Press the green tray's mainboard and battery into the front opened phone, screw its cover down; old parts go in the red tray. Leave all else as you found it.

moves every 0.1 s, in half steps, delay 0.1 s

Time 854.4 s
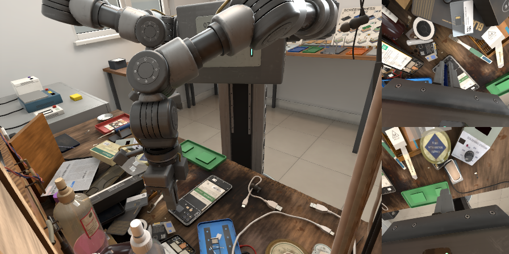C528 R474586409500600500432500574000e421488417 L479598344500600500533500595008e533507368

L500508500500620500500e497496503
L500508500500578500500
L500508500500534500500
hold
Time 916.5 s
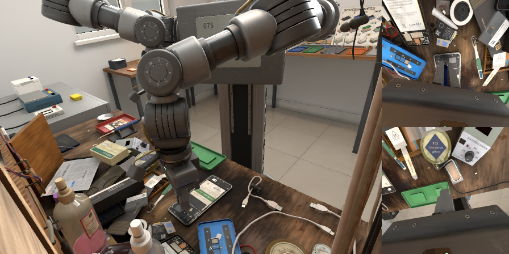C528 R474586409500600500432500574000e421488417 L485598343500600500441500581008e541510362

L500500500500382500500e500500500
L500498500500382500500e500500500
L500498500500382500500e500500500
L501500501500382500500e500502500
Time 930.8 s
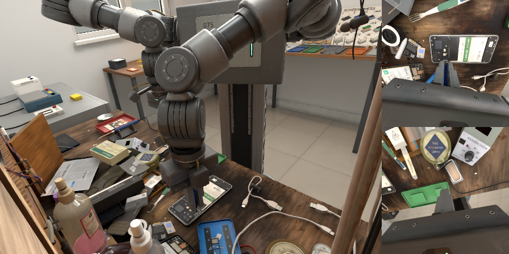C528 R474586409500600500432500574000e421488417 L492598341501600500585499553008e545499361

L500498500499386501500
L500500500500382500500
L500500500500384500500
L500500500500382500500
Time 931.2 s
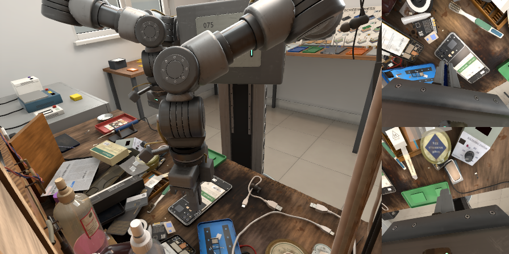C528 R474586409500600500432500574000e421488417 L492598341500600501522499598008e547504359

L500500500500382500500
L500500500500382500500e504514496
L501500501500384500500e500498500
L499498501499382499500e497492503
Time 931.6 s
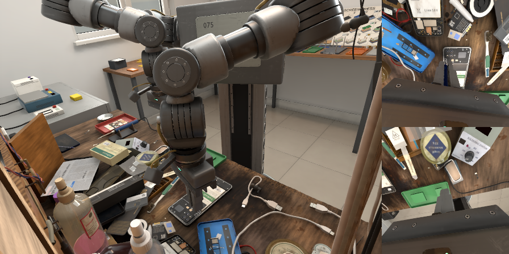C528 R474586409500600500432500574000e421488417 L492598341500600501442500582008e548509357

L499498501500382500500e500500500
L500500500500382500500e500500500
L501500499500380500500e500498500
L500500500500382500500e500500500
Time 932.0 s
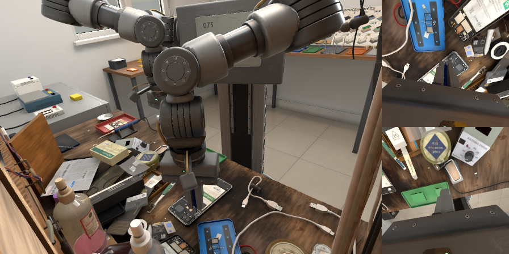C528 R474586409500600500432500574000e421488417 L492598341500600500401500511008e548509357

L499500501500382500500e500500500
L501500501500382500500e500500500
L500498500500384500500e500500500
L500500500500382500500e500500500
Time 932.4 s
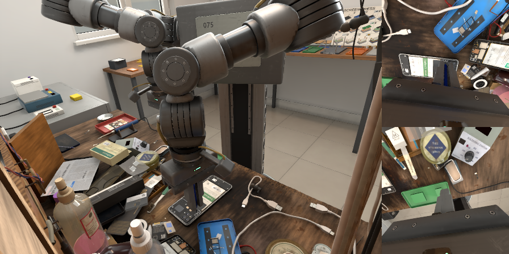C528 R474586409500600500432500574000e421488417 L492598341500600500426500433008e548509357

L500500500500382500500e499496501
L500500500500382500500e499496501
L500500500500382500500e500502500
L500500500500380500500e500502500
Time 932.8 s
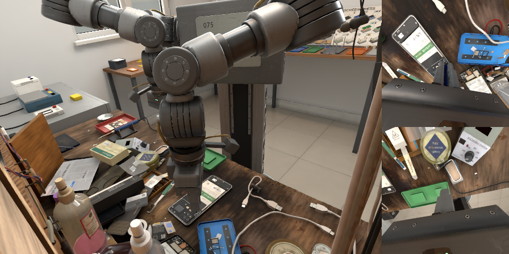C528 R474586409500600500432500574000e421488417 L492598341500600499500499400008e548508357

L501500501500382500500e500500500
L500500500500390500500e500500500
L500502500500428500500
L500504500500472500500
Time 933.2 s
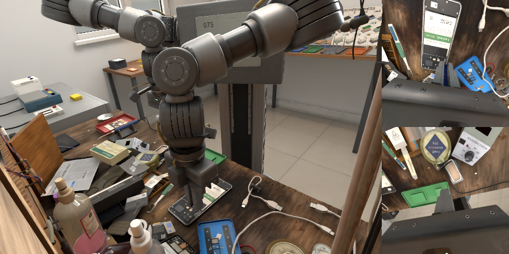C528 R474586409500600500432500574000e421488417 L492598341500600500572499430008e548508357

L500504500
hold
hold
L500504500501508501500
L500504500501516501500
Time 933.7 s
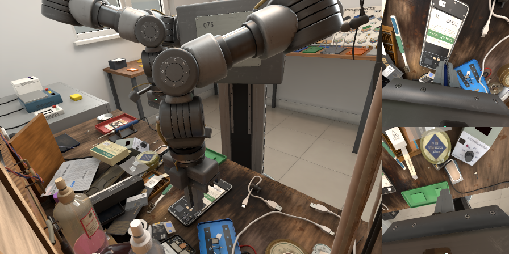C528 R474586409500600500432500574000e421488417 L492598341500600499575499434008e548509357

L500504500500522500500
L500506500500530500500
L500506500500560500500
L500504500500592500500
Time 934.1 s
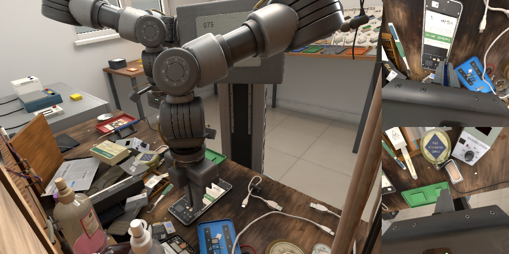C528 R474586409500600500432500574000e421488417 L492598341500600500565500424008e548508357

L500506500500610500500e492476509
L500506500500614500500
L500504500500614500500
L500504500500614500500
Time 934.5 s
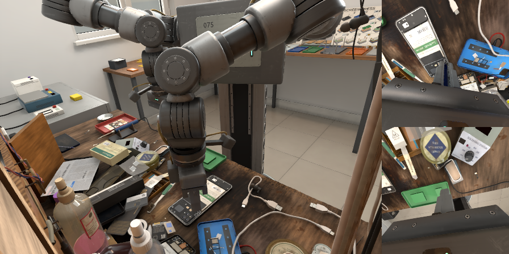C528 R474586409500600500432500574000e421488417 L492598341500600500502500400008e547504359

L500506500500614500500
L500506500500614500500e497496503
L501504501500614500500e501504499
L500506500500612500500e501504499
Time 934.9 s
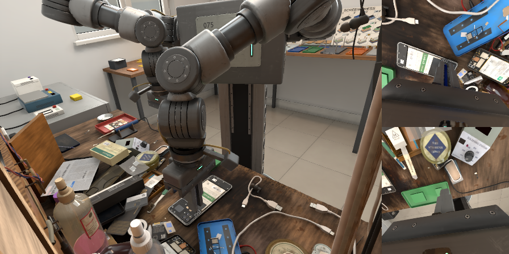C528 R474586409500600500432500574000e421488417 L492598341500600500423500436008e546501360

L500506500500614500500e503498500
L500504500500606500500e501504499
L500506500500570500500
hold
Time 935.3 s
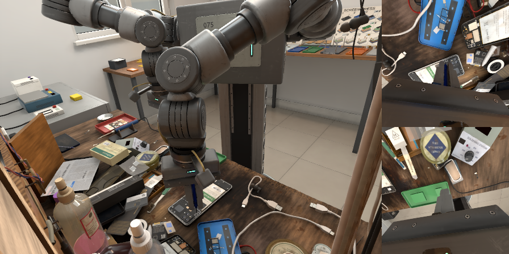C528 R474586409500600500432500574000e421488417 L492598341500600500400500498008e546501360

hold
hold
L500506500500548500500e501504499
L500506500500596500500e503506497
